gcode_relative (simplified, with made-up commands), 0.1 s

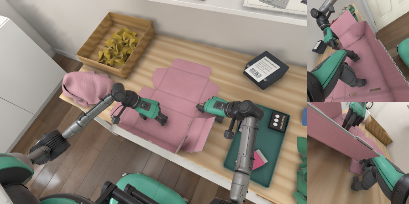R 585 -150 0, 2 13 -99, 14 98 13, 29, tips 16 17 107, 16 78 107, 6 44 74, -10 40 66, -21 39 59. L 466 58 17, 1 0 -100, -16 99 0, 71, tips 15 -3 124, 24 -89 125, 7 -89 124, -10 -41 61, -21 -40 55. Base. Camera 273 -211 776, 32 36 -88, 46 -87 -19

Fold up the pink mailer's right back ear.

T1 G91 G1 X-0.4 Y2.8 Z0.1 A0.0 B0.0 C0.0 S29.6
T2 G91 G1 X0.0 Y0.0 Z0.0 A0.0 B0.0 C0.0 S55.4
T2 M100 (thumb) 0.0 1.0 -0.4
T2 M100 (little) -0.4 0.0 1.1
